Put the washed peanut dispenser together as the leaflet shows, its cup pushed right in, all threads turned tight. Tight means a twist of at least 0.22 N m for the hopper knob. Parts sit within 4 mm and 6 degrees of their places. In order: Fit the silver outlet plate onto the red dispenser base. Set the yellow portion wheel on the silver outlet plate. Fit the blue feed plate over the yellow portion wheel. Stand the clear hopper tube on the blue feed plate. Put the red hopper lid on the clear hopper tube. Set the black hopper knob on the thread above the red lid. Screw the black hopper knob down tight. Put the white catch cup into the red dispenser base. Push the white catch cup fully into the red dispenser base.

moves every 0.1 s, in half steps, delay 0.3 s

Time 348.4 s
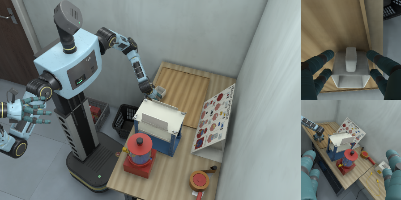C551 R397714409585541533547467418112t519434631i519566631m481566631r481434631e349768398 L512857545528589536421500561051t519532631i519465632m481457631r481543631e468785592

Lt500494500i500506500
Lt500494500i500506500
Lt500494500i500506500
Lt500494500i500506500
Lt500494500i500506500
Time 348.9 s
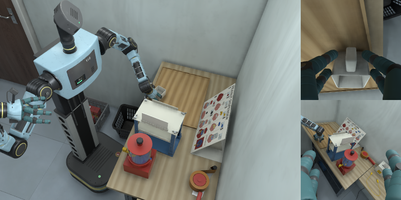C551 R397714409585541533547467418112t519434631i519566631m481566631r481434631e349768398 L512857545528589536421500561036t519524631i519472632m481457631r481543631e468785592

Lt500494500i500506500
Lt500494500i500506500
Lt500494500i500506500
Lt500494500i500506500
Lt500500499i500504500
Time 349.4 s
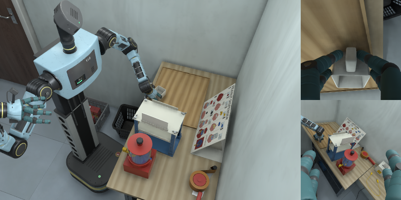C551 R397714409585541533547467418112t519434631i519566631m481566631r481434631e349768398 L512857545528589536421500561019t519515631i519480632m481457631r481543631e468785592

Lt500494497i500510496m500510500r500491500
Lt500488494i500518491m500520498r500482498
L499498502t500483492i500523488m500526496r500475496
L499486502i500522489
L499472502r500478497
L499460502t500485494
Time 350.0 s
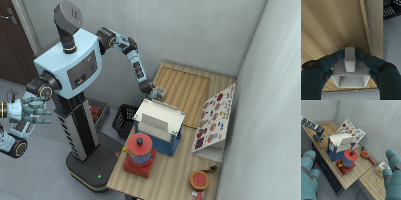C551 R397714409585541533547467418112t519434631i519566631m481566631r481434631e349768398 L512857545528589536421500561011t519512631i519485631m481459631r481541631e468785592

L497458501
L499468502
L499482502
hold
hold
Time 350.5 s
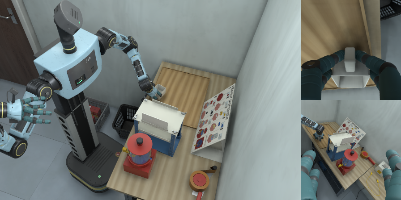C551 R397714409585541533547467418112t519434631i519566631m481566631r481434631e349768398 L512852544528589536421500561010t519512631i519485631m481459631r481540631e469784594

hold
Le511494501
Le532476503
Le552458504
L499498502e562448503
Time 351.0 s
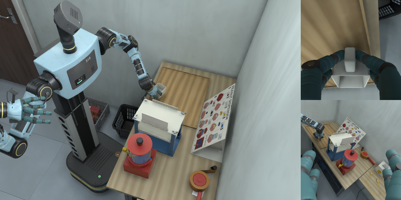C551 R397714409585541533547467418112t519434631i519566631m481566631r481434631e349768398 L512850544528589536421500561010t519512631i519485631m481459631r481540631e469783594

Le564444499
Le559446494
Le554448492
Le548452489
L496494503e541456490
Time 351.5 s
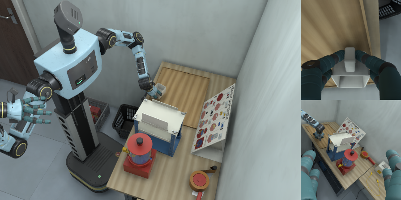C551 R397714409585541533547467418112t519434631i519566631m481566631r481434631e349768398 L512850544528589536421500562010t519512631i519485631m481459631r481540631e478776594

L486474497499500502500e529462497
L468450488e516470504
L439440466494500504500e512482499
L411444445490500506500
L396460426487500507500
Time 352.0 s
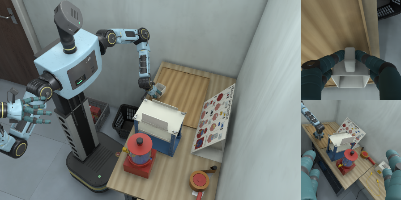C551 R397714409585541533547467418112t519434631i519566631m481566631r481434631e349768398 L511848544528589536421500561010t519512631i519485631m481459631r481540631e488766593

L388478416485500508500
L388496407486504506500
L391506406487512504500
L397514407490526502500
L404518408489538499500e486568418
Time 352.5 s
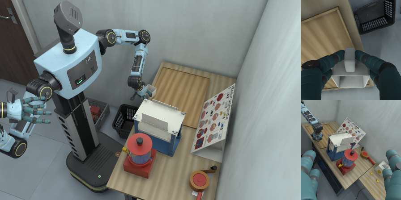C551 R397714409585541533547467418112t519434631i519566631m481566631r481434631e349768398 L492839531525593528421502562010t519512631i519485631m481459631r481540631e489768590

L409522406490546497500
L413522406491550495500
L420524402494550495500
L423526400495552493500
L427526397497552492500
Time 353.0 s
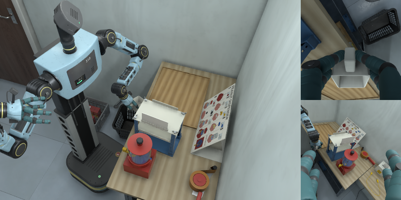C551 R397714409585541533547467418112t519434631i519566631m481566631r481434631e349768398 L472843511529594516437507577010t519512631i519485631m481459631r481540631e486784574

L432526395497552492500
L439524392500552491500
L444524390500550491500
L450522387503550490500
L457522386505550491500
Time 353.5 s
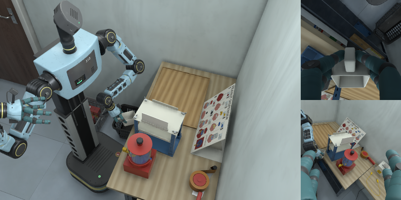C551 R397714409585541533547467418112t519434631i519566631m481566631r481434631e349768398 L457848489538593502469511594010t519512631i519485631m481459631r481540631e480793553

L466518383506552492500
L473516383508552493500
L483514381509550491500
L491512383510548494500
L499506394507540495500
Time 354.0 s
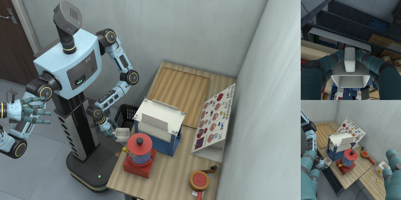C551 R397714409585541533547467418112t519434631i519566631m481566631r481434631e349768398 L448853464543590491505508600010t519512631i519485631m481459631r481540631e472795531

L501502411506528496500t500486494i500521491
L502500443503516499500
L503500472
hold
hold
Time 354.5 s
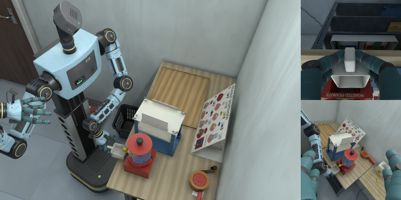C551 R397714409585541533547467418112t519434631i519566631m481566631r481434631e349768398 L446855442544589485533500594010t519512631i519485631m481459631r481540631e464790514

hold
hold
hold
L504500500498500499500
L512500499
L519500498
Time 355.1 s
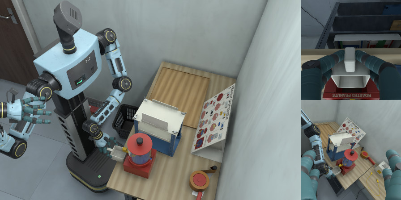C551 R397714409585541533547467418112t519434631i519566631m481566631r481434631e349768398 L446855439543589484535500594010t519512631i519485631m481459631r481540631e463788511

L524500497
L526500493e511490492
L526500493
L527498491
L529498492
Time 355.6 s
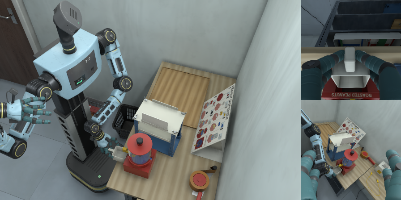C551 R397714409585541533547467418112t519434631i519566631m481566631r481434631e349768398 L449855439543589483535501594010t519512631i519485631m481459631r481540631e464788512

L533500492
L536500491
L539500491
L536500491
L533500492
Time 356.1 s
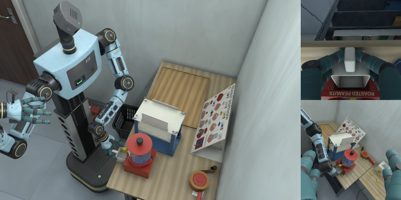C551 R397714409585541533547467418112t519434631i519566631m481566631r481434631e349768398 L455856436543589483535501594010t519512631i519485631m481459631r481540631e467787511

L528500494
L525498495
L522498496t500489496i500516493m500518498r500483498
L515498497t500496499i500506498m500506500r500494500
Lt500501500i500499500m500499500r500501500
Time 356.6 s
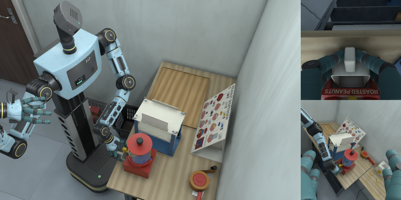C551 R397714409585541533547467418112t519434631i519566631m481566631r481434631e349768398 L462856434543589483535501594010t519512631i519485631m481459631r481540631e468785511

Lt500503500i500497500m500497500r500503500
Lt500505500i500495500m500495500r500505500
Lt500528499i500475499m500483500r500517500
Lt500534499i500469499m500478499r500522499
Lt500527499i500475499m500485499r500515499
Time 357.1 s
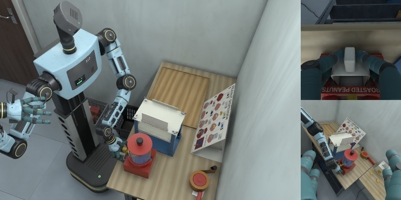C551 R397714409585541533547467418112t519434631i519566631m481566631r481434631e349768398 L465856433543589483535501594014t519514631i519483631m481457631r481542631e469785510

Lm500496499r500504499
Lt500503500i500495500m500505500r500495500
Lm500509500r500492500
Lm500510500r500491500
Lm500510500r500491500
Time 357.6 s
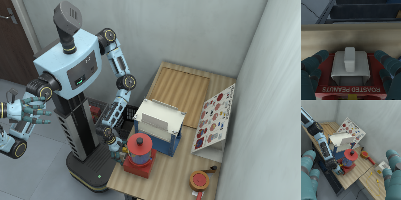C551 R397714409585541533547467418112t519434631i519566631m481566631r481434631e349768398 L465856433543589483535501594076t519547631i519455631m481438631r481560631e469785510

hold
hold
hold
hold
hold
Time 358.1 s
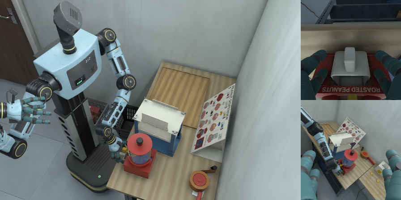C551 R397714409585541533547467418112t519434631i519566631m481566631r481434631e349768398 L465856433543589483535501594079t519547631i519453631m481451631r481549631e469785510

hold
L500498504
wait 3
L490500506
L479500510
L477506510498498495500
L480512508498496490500t500494500i500505500m500505500r500495500
L483516507496496487500
